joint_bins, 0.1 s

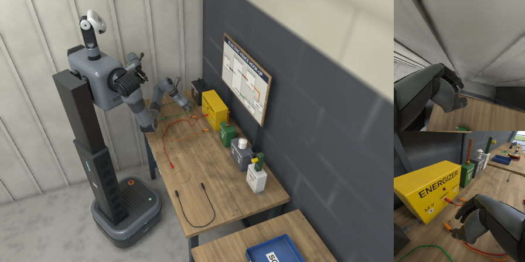R joints 9 10 -36 95 -25 -102 144, 526 -178 973, 48 5 -88, -18 -97 -15, 23, tips 16 27 124, 25 66 124, 6 67 125, -13 40 67. L joints 0 13 -16 116 0 -103 131, 498 228 1011, 41 -44 -80, 18 -82 54, 23, tips 17 -27 124, 25 -67 125, 6 -67 125, -13 -40 67. Torso joints 845. Base. Camera -619 -1347 2246, 53 51 -68, 68 -73 -1

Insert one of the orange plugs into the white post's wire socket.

128 123 132 122 131 129 137 61 128 128 128 128 128 128 128 128 128 128 128 128 128 128 128 128 128 128 128 62 128 128 128 128 128 128 128 128 128 128 128 128 129 128 128 128
